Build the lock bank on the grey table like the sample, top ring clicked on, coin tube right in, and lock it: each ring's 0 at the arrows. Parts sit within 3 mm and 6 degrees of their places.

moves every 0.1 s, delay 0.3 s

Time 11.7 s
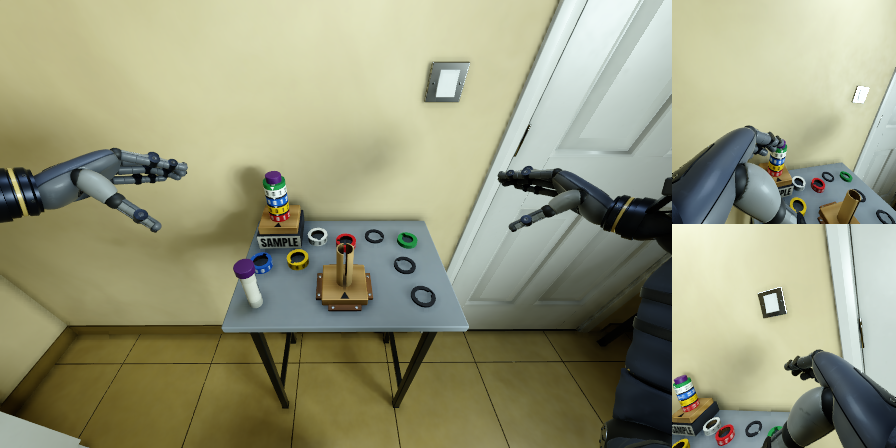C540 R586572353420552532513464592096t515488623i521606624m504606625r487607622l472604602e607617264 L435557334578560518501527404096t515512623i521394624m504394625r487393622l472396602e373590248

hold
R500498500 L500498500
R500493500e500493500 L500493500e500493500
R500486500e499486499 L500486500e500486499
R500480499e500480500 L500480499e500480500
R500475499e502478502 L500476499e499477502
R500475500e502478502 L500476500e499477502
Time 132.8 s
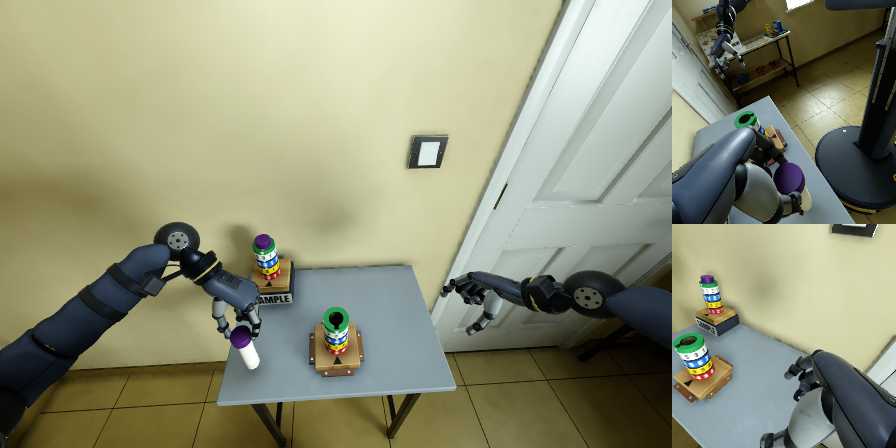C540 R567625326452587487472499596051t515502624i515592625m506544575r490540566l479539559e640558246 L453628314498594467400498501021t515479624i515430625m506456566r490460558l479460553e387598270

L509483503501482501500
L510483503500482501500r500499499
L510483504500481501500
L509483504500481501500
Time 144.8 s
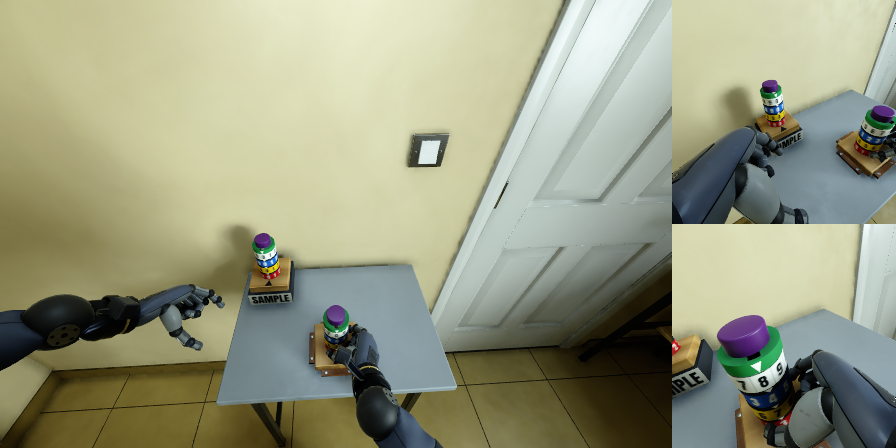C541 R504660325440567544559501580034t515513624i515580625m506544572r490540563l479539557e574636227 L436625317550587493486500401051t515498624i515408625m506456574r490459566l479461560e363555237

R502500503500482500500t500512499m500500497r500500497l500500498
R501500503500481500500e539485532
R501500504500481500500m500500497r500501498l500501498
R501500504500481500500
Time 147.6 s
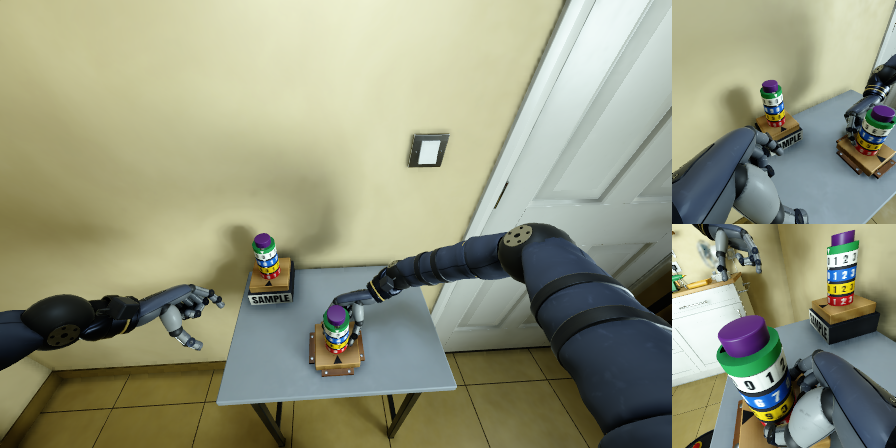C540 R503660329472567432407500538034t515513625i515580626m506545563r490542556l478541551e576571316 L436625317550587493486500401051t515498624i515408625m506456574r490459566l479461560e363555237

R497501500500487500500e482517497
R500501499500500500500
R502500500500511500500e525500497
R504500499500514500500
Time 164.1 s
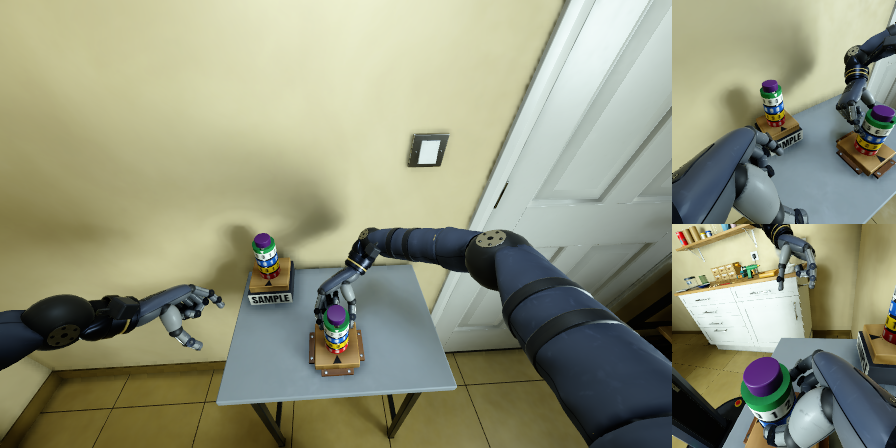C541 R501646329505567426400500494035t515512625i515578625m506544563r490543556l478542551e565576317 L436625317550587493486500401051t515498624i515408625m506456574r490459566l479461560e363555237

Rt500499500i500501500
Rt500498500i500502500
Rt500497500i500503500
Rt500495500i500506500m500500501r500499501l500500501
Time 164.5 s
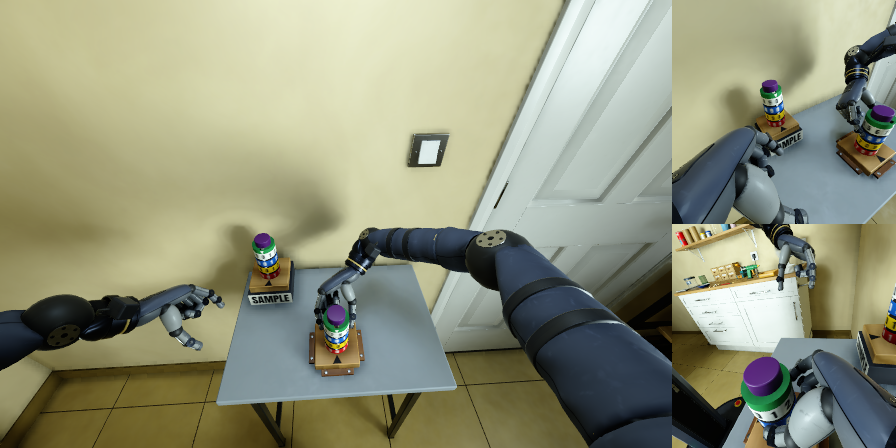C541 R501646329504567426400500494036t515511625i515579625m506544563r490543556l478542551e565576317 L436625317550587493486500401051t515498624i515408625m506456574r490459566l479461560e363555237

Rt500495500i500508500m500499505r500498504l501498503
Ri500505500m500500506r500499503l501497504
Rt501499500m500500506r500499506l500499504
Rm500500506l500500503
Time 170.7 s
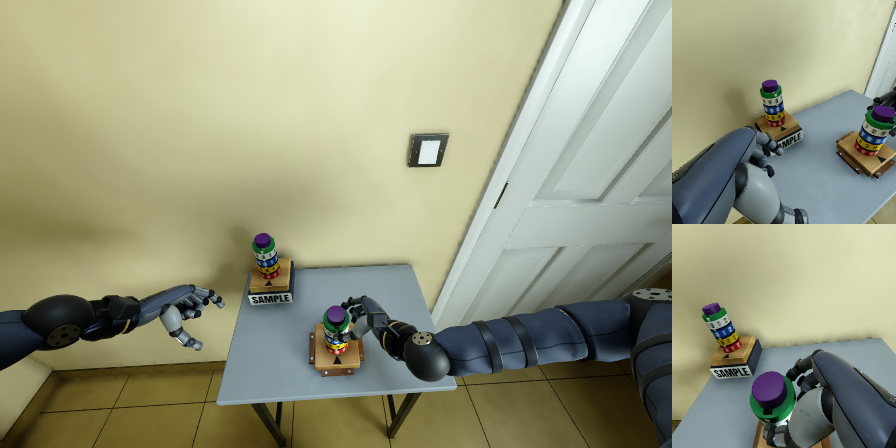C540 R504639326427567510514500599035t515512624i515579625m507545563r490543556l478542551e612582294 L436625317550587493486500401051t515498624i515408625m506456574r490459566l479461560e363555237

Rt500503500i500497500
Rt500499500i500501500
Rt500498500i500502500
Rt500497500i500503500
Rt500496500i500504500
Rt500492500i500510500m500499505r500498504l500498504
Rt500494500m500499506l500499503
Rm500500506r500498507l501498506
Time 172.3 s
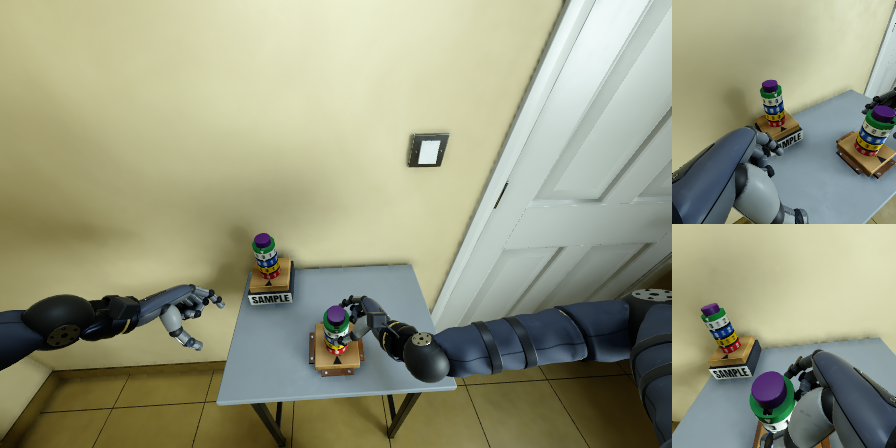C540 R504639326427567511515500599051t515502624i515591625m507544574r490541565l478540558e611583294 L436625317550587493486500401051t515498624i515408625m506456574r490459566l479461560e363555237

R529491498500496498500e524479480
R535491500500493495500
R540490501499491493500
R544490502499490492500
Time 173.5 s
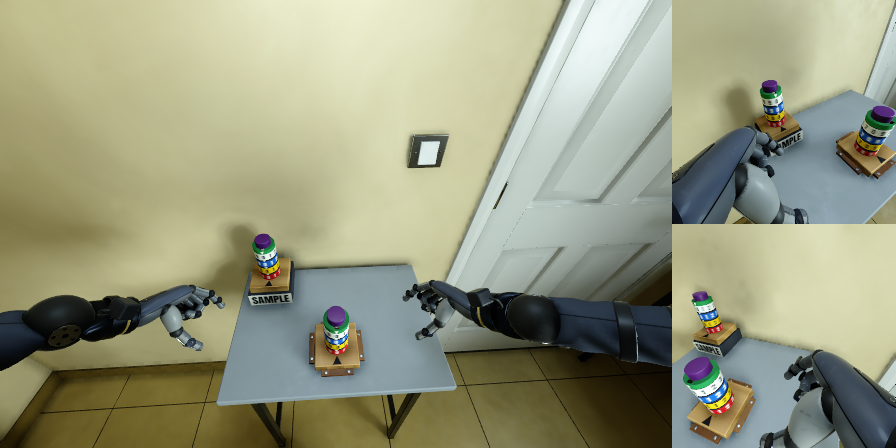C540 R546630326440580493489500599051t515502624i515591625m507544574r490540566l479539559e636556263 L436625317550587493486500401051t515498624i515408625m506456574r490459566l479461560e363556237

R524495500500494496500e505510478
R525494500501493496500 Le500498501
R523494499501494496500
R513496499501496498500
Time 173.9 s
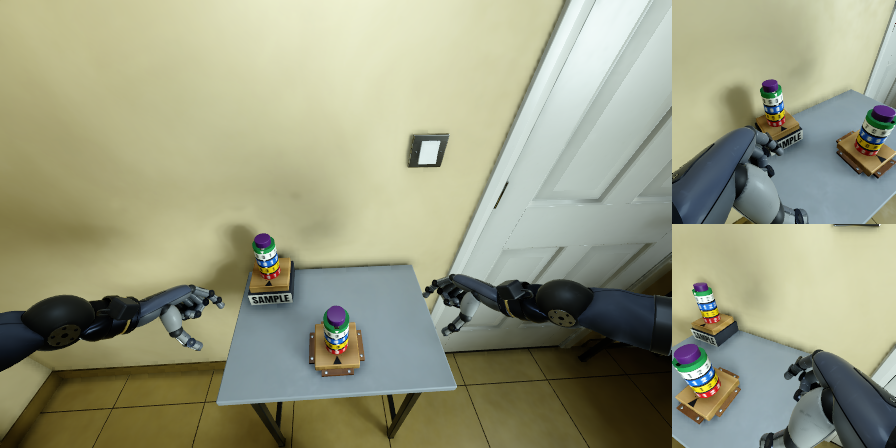C540 R558627326447584489481500598051t515502624i515591625m507544574r490540566l479539559e639554254 L436625317550587493486500401051t515498624i515408625m506456574r490459566l479461560e363556236

hold
hold
hold
R500501500
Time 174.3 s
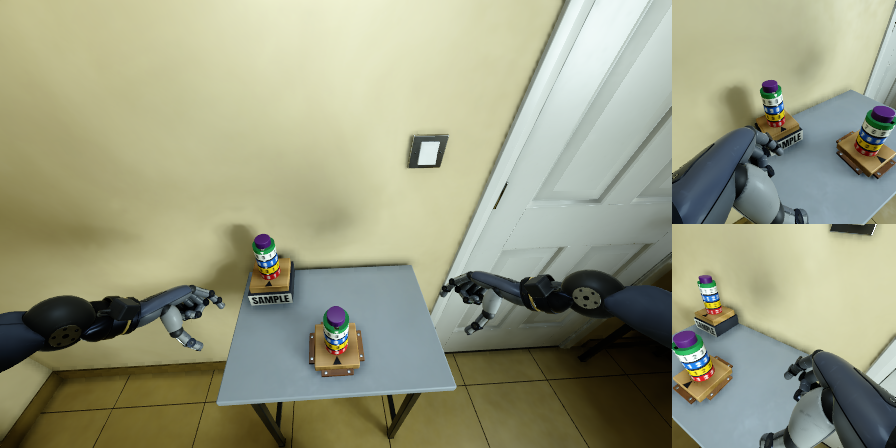C540 R567625326451586487473500596051t515502624i515591625m507544574r490540566l479539559e640558247 L436625317550587493486500401051t515498624i515408625m506456574r490459566l479461560e363556236

hold
R501500500
Re500504499
Le500500500
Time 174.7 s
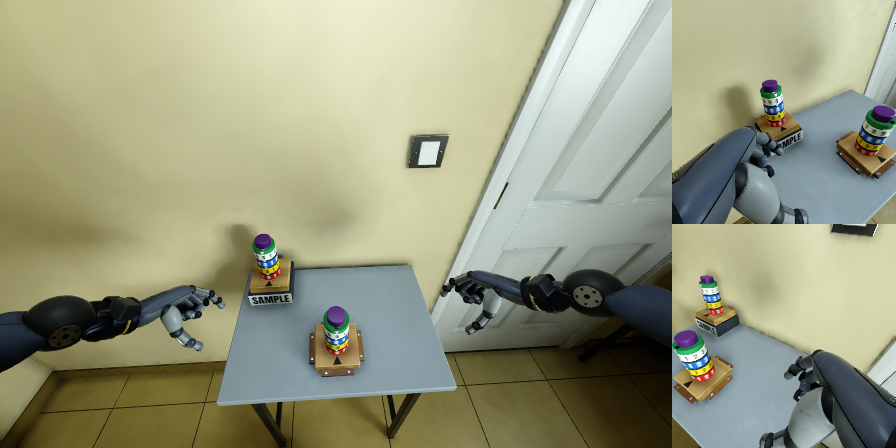C541 R567625326452586486472500596051t515502624i515591625m507544574r490540566l479539559e640558247 L436625317550587493486500401051t515498624i515408625m506456574r490459566l479461560e363556236

Re500502500
Le500498501
Re500502500
Le500498500
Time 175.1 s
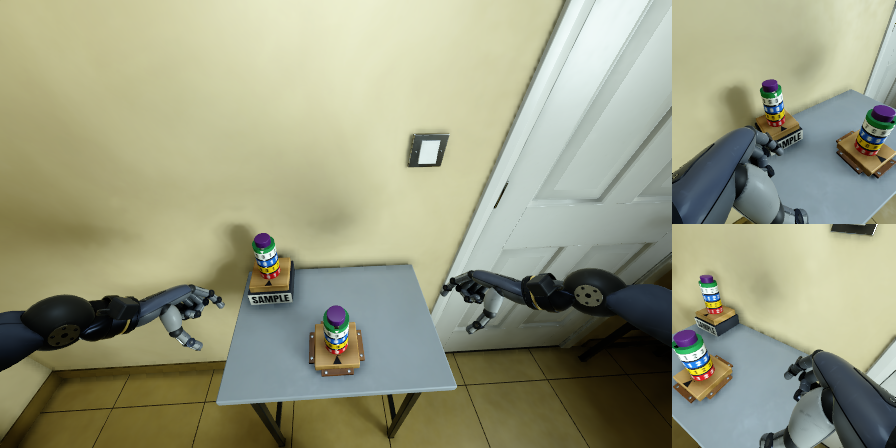C541 R567625326452586486473500596051t515502624i515591625m507544574r490540566l479539559e640558247 L436625317550587493486500401051t515498624i515408625m506456574r490459566l479461560e363556236

Re500502500
Le500498500
Re500502499
Le500499500
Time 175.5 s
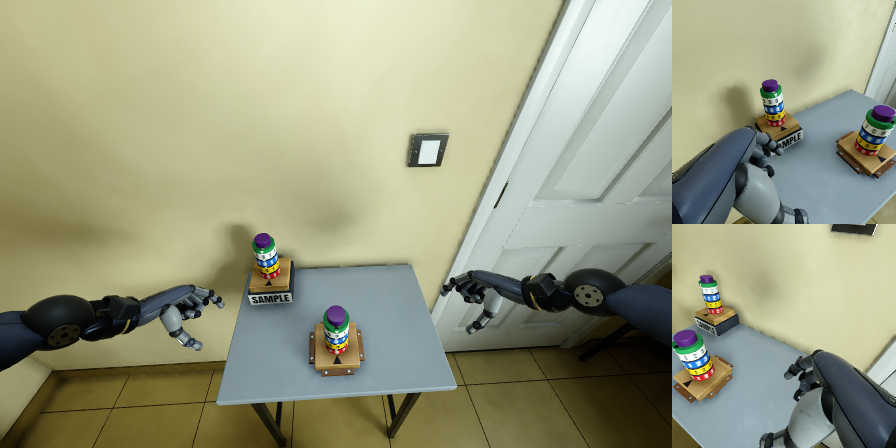C541 R567625326452586486473500596051t515502624i515591625m507544574r490540566l479539559e640558247 L436625317550587493486500401051t515498624i515408625m506456574r490459566l479461560e363556236

Re500502500
Le500498500
Re500502500
Le500498500
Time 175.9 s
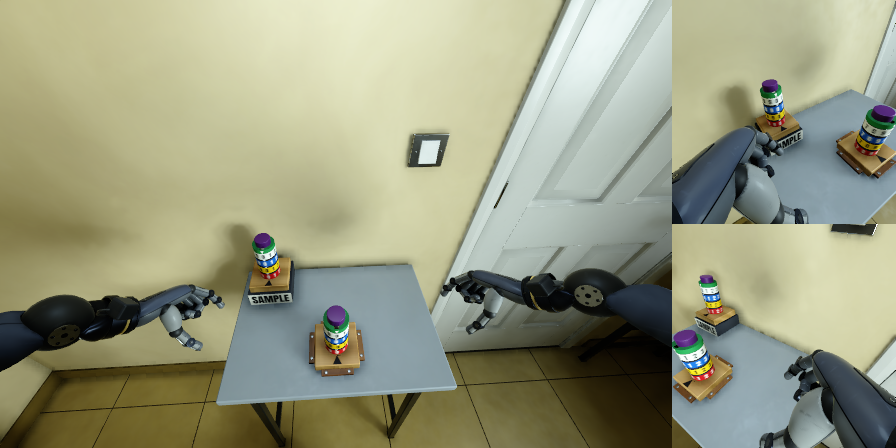C541 R567625326452586486473500596051t515502624i515591625m507544574r490540566l479539559e640558247 L436625317550587493486500401051t515498624i515408625m506456574r490459566l479461560e363556236

Re500502499
Le500498500
Re500502499
Le500498500
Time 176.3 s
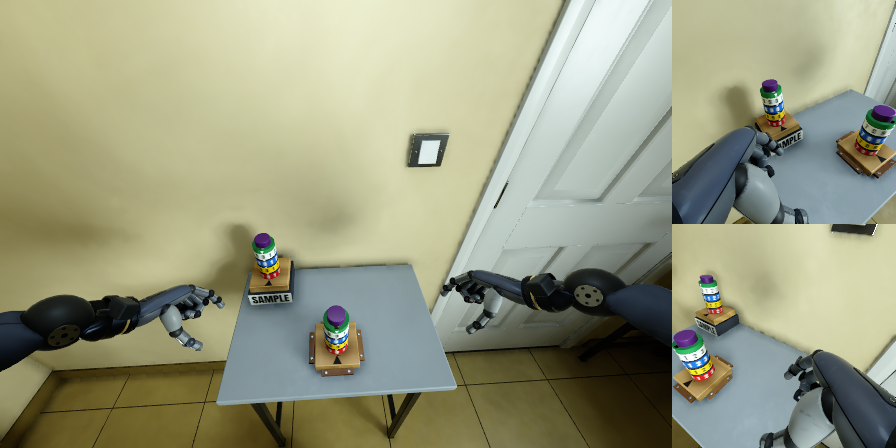C541 R567625326452586486472500596051t515502624i515591625m507544574r490540566l479539559e640558247 L436625317550587493486500401051t515498624i515408625m506456574r490459566l479461560e363556236

Re500502499
Le500498500
hold
hold
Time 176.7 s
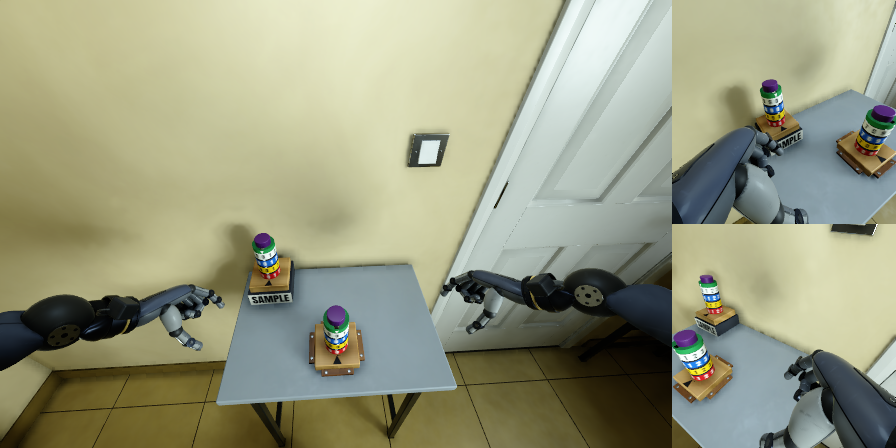C541 R567625326452586486473500596051t515502624i515591625m507544574r490540566l479539559e640558247 L436625317550587493486500401051t515498624i515408625m506456574r490459566l479461560e363556236

R485508501499501502500t500501500
R470515502498501504500e495490533
R461520503498501506500
R458520504498501507500
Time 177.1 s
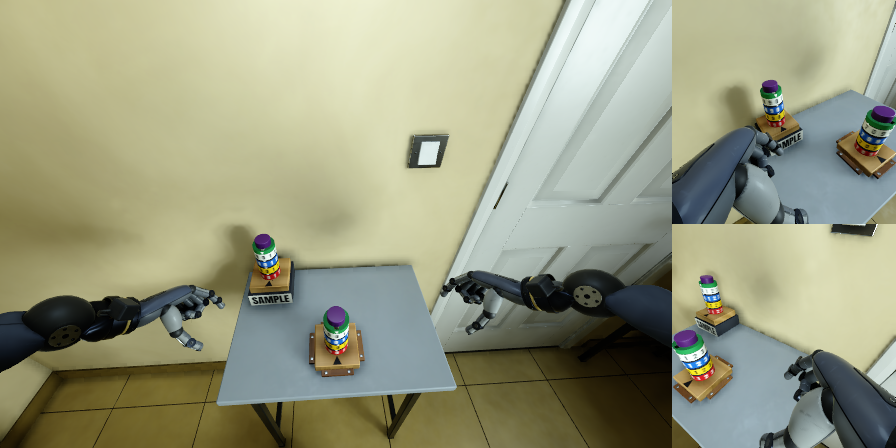C540 R567625326452586486472500596051t515502624i515591625m507544574r490540566l479539559e640558247 L436625317550587493486500401051t515498624i515408625m506456574r490459566l479461560e363556236

R459519502499501507500
R461519501499501507500e492537519 Le500499500
R462520502498501507500e491543515
R460520503498502507500e487545515
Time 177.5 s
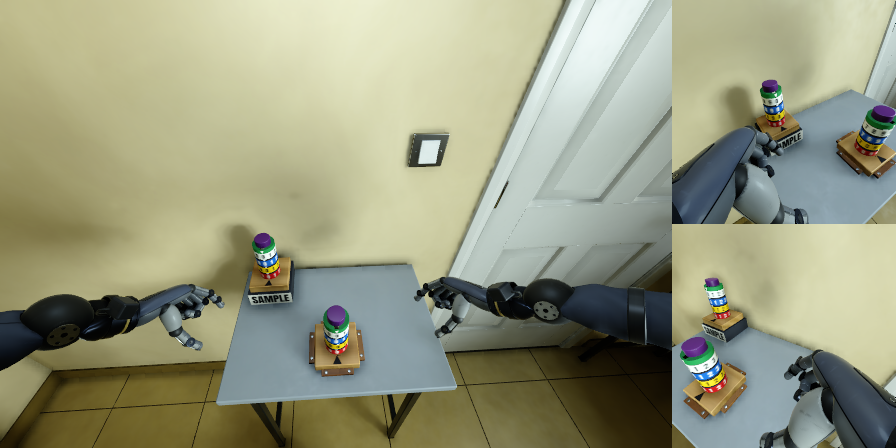C541 R551632327445582484474501597050t515502624i515591625m507544574r490540566l479539559e635552265 L436625317550587493486500401051t515498624i515408625m506456574r490459566l479461560e363556236

R458521504499502507500e484547513
R458521505499502507500e481548510
R463518504499502507500
R471516503499502505500
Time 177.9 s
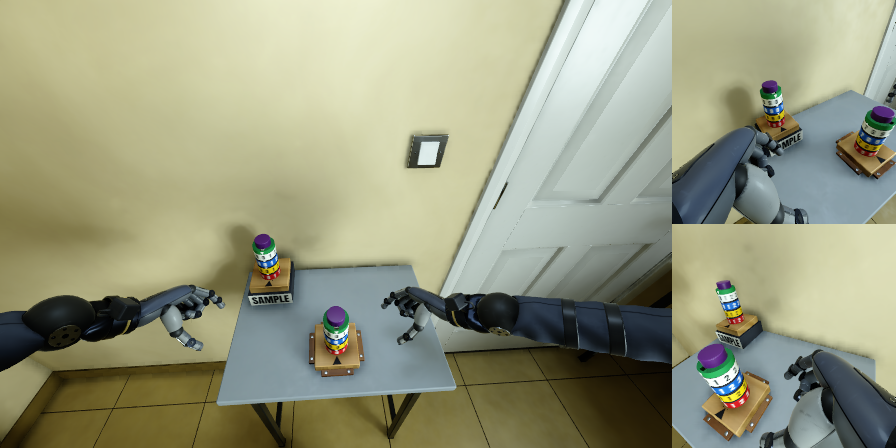C540 R535640328437576482474501597050t515502624i515591625m507544574r490540566l479539559e630570275 L436625317550587493486500401051t515498624i515408625m506456574r490459566l479461560e363556237

R477512501500501503500
R480509498
R482507496
R482507495
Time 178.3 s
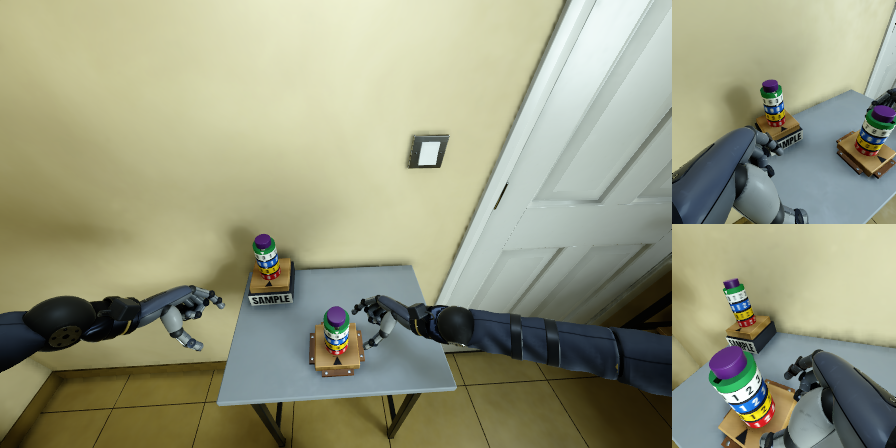C540 R516650329429568482476501597050t515502624i515591625m507544574r490540566l479539559e622588279 L436626317550587493486500401051t515498624i515408625m506456574r490459566l479461560e363556237

R485506496
R491504498
R496502499
hold
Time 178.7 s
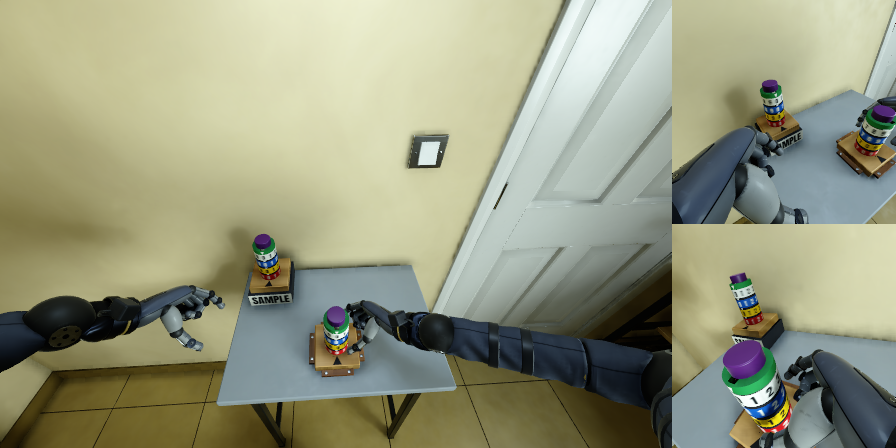C540 R507653327428567482476500597050t515502624i515591625m507544574r490540566l479539559e616597279 L436626317550587493486500401051t515498624i515408625m506456574r490459566l479461560e363556237

R499500500
hold
hold
Rt500503500i500496500
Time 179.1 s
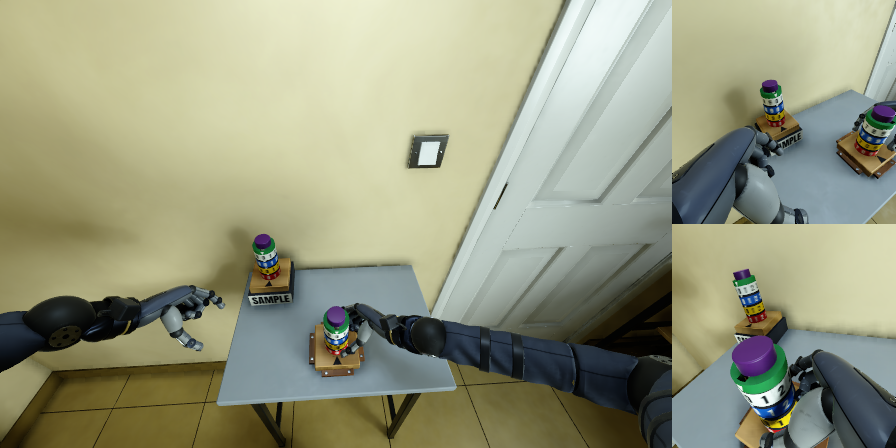C541 R504654327428567482476500597050t515502624i515591625m507544574r490540566l479539559e614600278 L436625317550587493486500401051t515498624i515408625m506456574r490459566l479461560e363556237

Rt500512500i500488500
Rt500512500i500488500
Rt500511500i500488500
Rt500499500i500499500
Rt500503500i500495500m500500499r500500499l500500499
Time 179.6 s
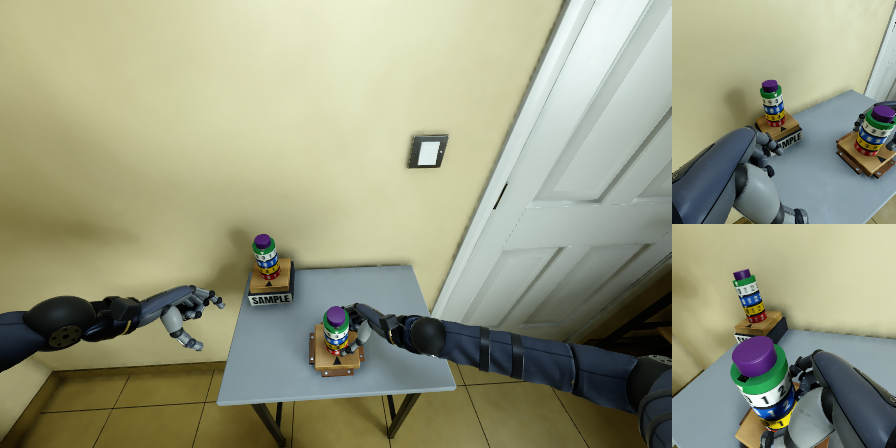C540 R504654327428567482476500597043t515507624i515586625m507544574r490540566l479539559e614600278 L436625317550587493486500401051t515498624i515408625m506456574r490459566l479461560e363556237

Rt501508499i501491499m500500497r500500497l500500498
Rt501511499i501489499l501500497
R500500499500501500500m500500497r500500497
R500499498500505500500t501512499i501487499m500500497r500500497l501501497
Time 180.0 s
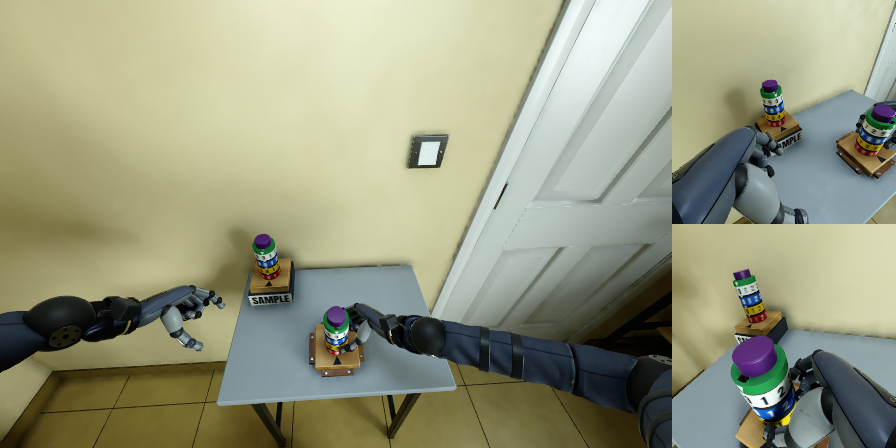C540 R504654327428567482476500597037t515511625i515581626m507544574r490540566l479539559e614600278 L436625317550587493486500401051t515498624i515408625m506456574r490459566l479461560e363556237

R500499497500510500500m500500497r500500497
R500499497500513500500m500500497r500500497l500500498
R500499497500513500500m500500497r500500497l500500498
R500499499501504500500
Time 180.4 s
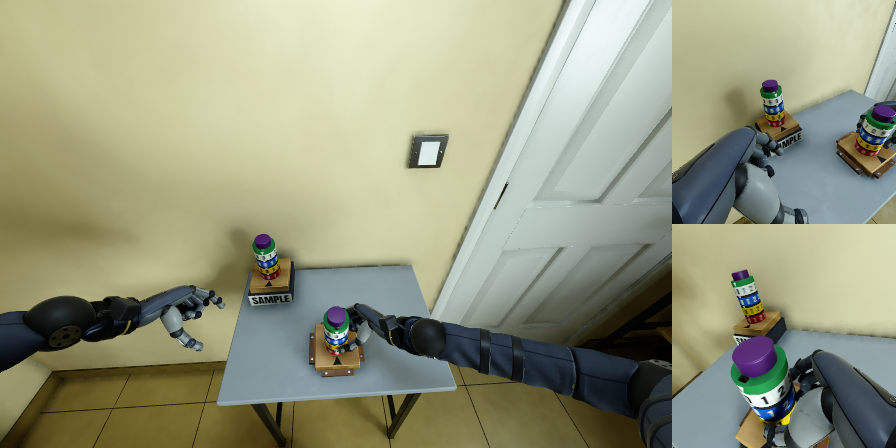C541 R504654326428567484479500598035t515513624i515580625m507544570r490540562l479539556e614602276 L436626317550587493486500401051t515498624i515408625m506456574r490459566l479461560e363556237

R500500501501494500500m500500497r500501498l500501498
R500500502500489500500
R500500502500489500500
R500499501500493500500t500511499m500501498r499501499l500501499
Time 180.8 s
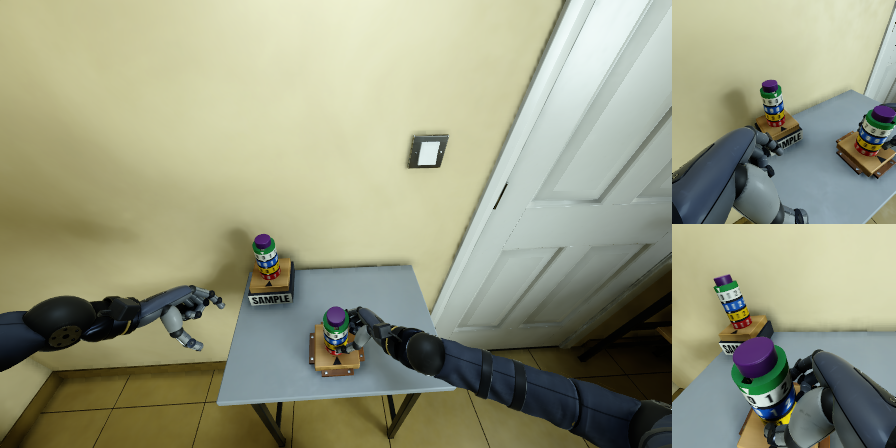C540 R504654326426567495493500600034t515513624i515580626m507544566r491540558l479540553e612610268 L436625317550587493486500401051t515498624i515408625m506456574r490459566l479461560e363556237

hold
hold
R500500500r500502499
Rt501509499i501489499r500501499
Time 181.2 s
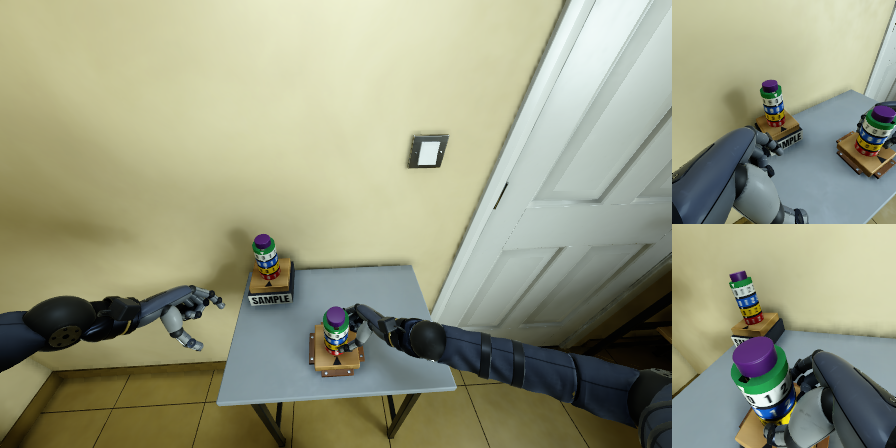C541 R504654326427567485479500598034t515513624i515580626m507544564r490541557l479541552e614603275 L436626317550587493486500401051t515498624i515408625m506456574r490459566l479461560e363556237

Rt500503500i500496500r500499500
Rt500499500i500501500
Rt500498500i500502500
Rt500497500i500503500
Rt500496500i500504500
R501500500t500491500i500509500m500499505r500500503l500499501
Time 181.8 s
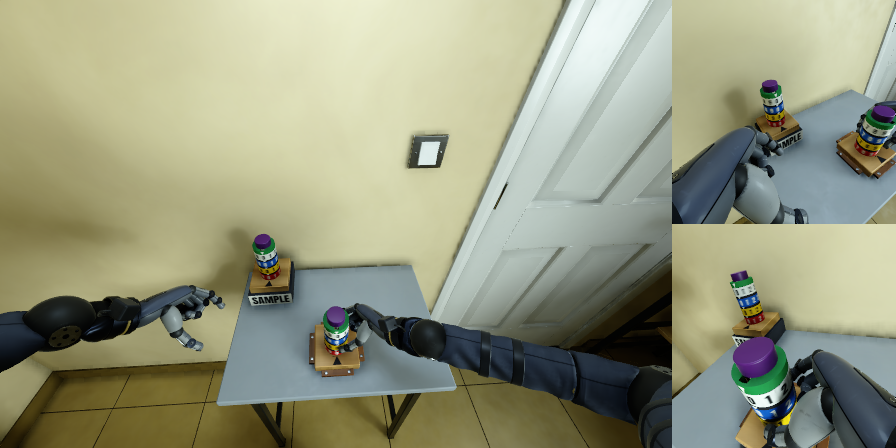C541 R504654327428567485479500598036t514512624i515581626m507545563r490541556l478541551e614602276 L436625317550587493486500401051t515498624i515408625m506456574r490459566l479461560e363556237

Rm500498507r500499504l500498505
Rt501495500m500498507r500499507l501498505
Rt501499500m500500506r500500505l500499502
Rm500501504r500500502l500500502
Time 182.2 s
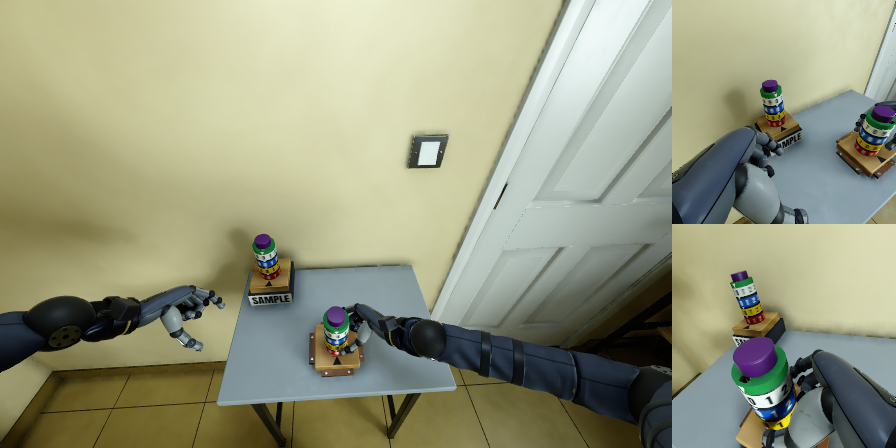C540 R504654326428567485479500598045t514506624i515587626m507544564r490541557l478541551e614602276 L436625317550587493486500401051t515498624i515408625m506456574r490459566l479461560e363556237

Rm500501503r500500502
Rr500500502
R504498501l501500502
R508496502
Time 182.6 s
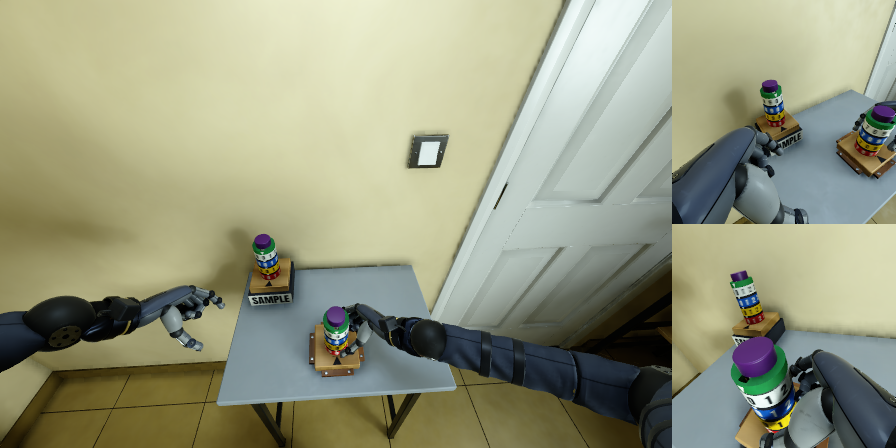C540 R504654327428567485479500598051t515502624i515592626m507543573r490540563l478539556e614602276 L436625317550587493486500401051t515498624i515408625m506456574r490459566l479461560e363556237

R514494503r500500501l500500502
R521491503l500500501
R529488501500499498500e520470500
R535484500501499496500e523461499
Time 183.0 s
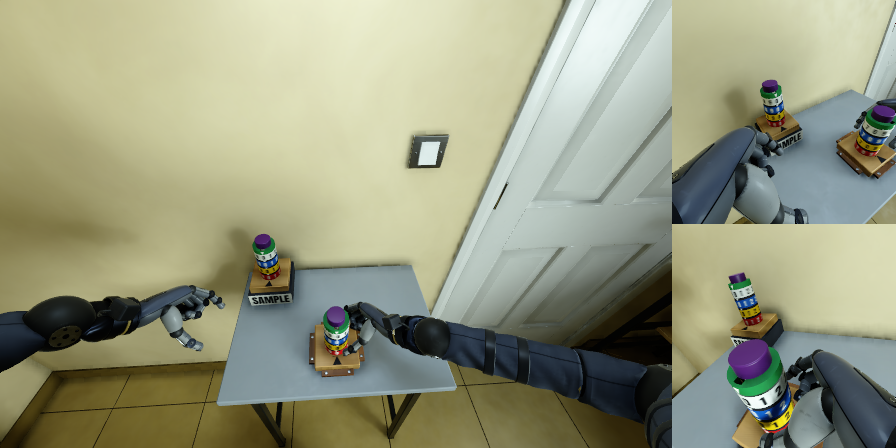C540 R507653327428567485479500598051t515502624i515592626m507544574r490540565l479539558e615601276 L436626317550587493486500401051t515498624i515408625m506456574r490459566l479461560e363556237

R540481498501499494500e524456494
R543479497501498493500e524453489
R545478497502498492500
R545478497502498492500
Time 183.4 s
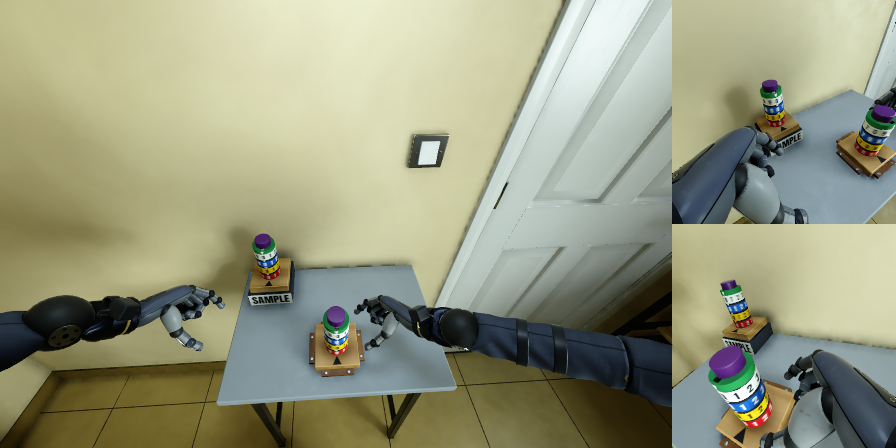C541 R521647328431570485478500598051t515502624i515592626m507544574r490540566l479539559e624588275 L436625317550587493486500401051t515498624i515408625m506456574r490459566l479461560e363556237

R545478497501498493500
R545478498501498493500
R545478498502498492500
R544479497502498493500
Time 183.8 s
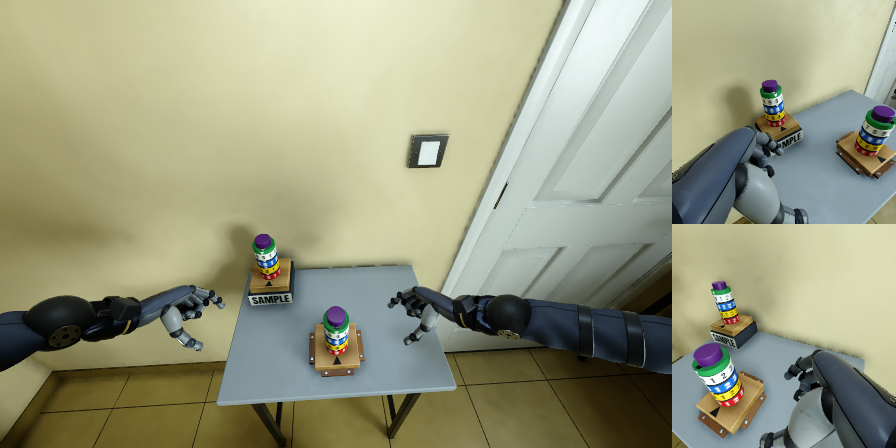C540 R541637327440579485476500597051t515502624i515592626m507544574r490540566l479539559e633568268 L436625317550587493486500401051t515498624i515408625m506456574r490459566l479461560e363556237

R537482497501498494500
R529486498501498495500
R516492499
R505498500
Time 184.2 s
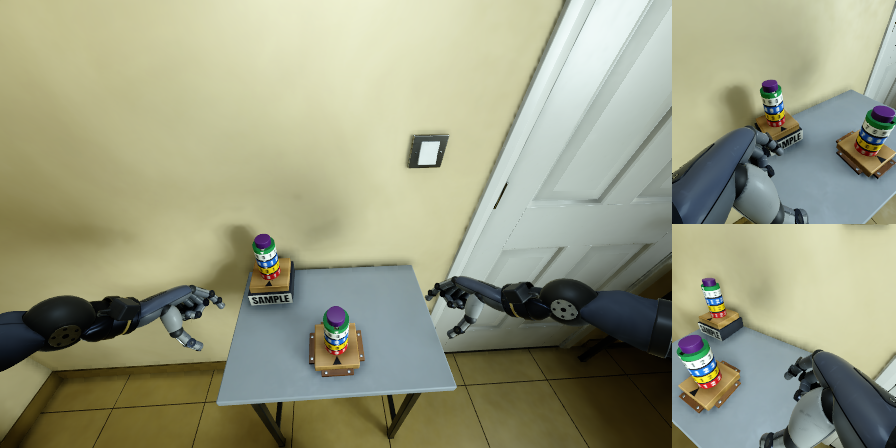C540 R561628326449585487475500597051t515502624i515592626m507544574r490540566l479539559e639559253 L436625317550587493486500401051t515498624i515408625m506456574r490459566l479461560e363556237

R500500500
hold
hold
R500500500
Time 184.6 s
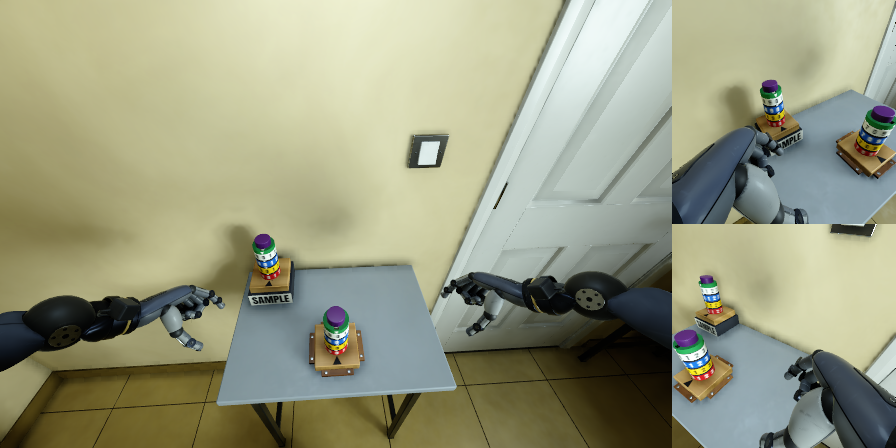C540 R567625325452587487473500596051t515502624i515592626m507544574r490540566l479539559e640558246 L436625317550587493486500401051t515498624i515408625m506456574r490459566l479461560e363556237

hold
hold
hold
hold
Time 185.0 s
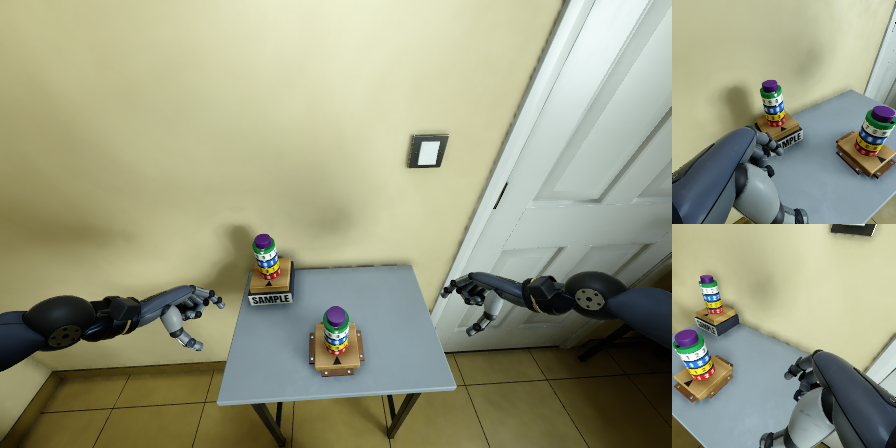C540 R567625325452586487473500596051t515502624i515592626m507544574r490540566l479539559e640558246 L436625317550587493486500401051t515498624i515408625m506456574r490459566l479461560e363556237

hold
hold
hold
hold
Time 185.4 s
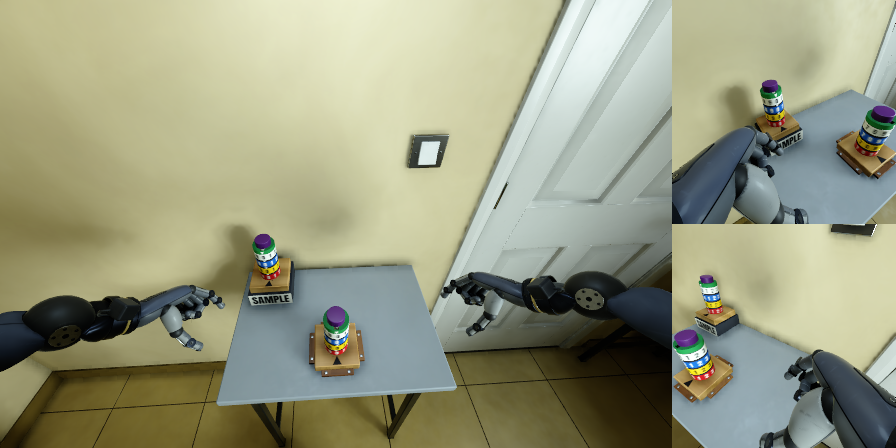C541 R567625325452587487473500596051t515502624i515592626m507544574r490540566l479539559e640558246 L436625317550587493486500401051t515498624i515408625m506456574r490459566l479461560e363556237

done
